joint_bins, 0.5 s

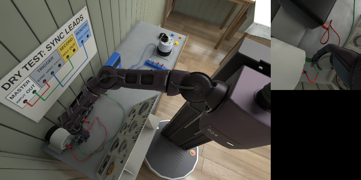R joints 48 70 -82 60 -68 53 -18, 432 -486 826, 70 13 -71, -72 21 -67, 0, tips 12 32 105, 20 47 106, 6 44 106, -8 35 48, -18 34 43. Torso joints 741. Base. Camera 390 -196 1644, -42 -26 -87, -59 81 5

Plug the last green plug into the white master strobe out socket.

130 127 129 122 129 132 124 0 128 130 126 128 126 128 128 127 128 128 129 127 128 129 127 128 128 128 128
